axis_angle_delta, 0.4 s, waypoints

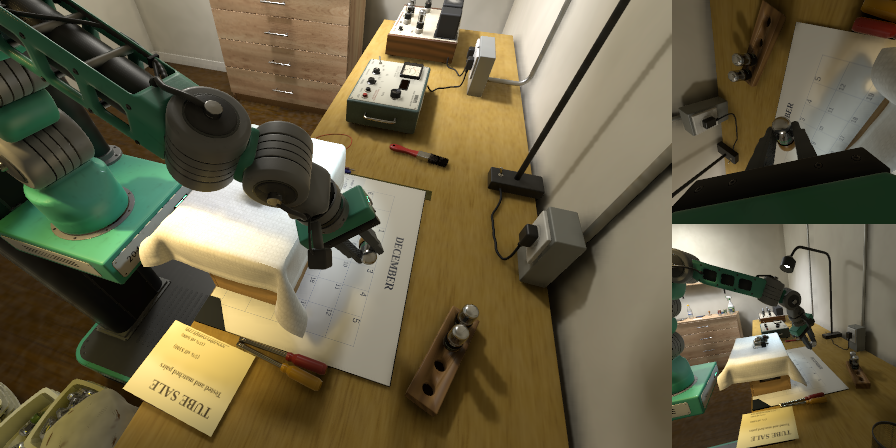R 657 38 165, 39 31 -87, -76 -42 -49, 28. Camera 693 -287 618, -18 62 -76, 95 30 2

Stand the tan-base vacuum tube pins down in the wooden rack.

position: 6.5 -5.8 -2.9; rotation: -0.69 -0.59 0.43 26.4; gripper: 2.2
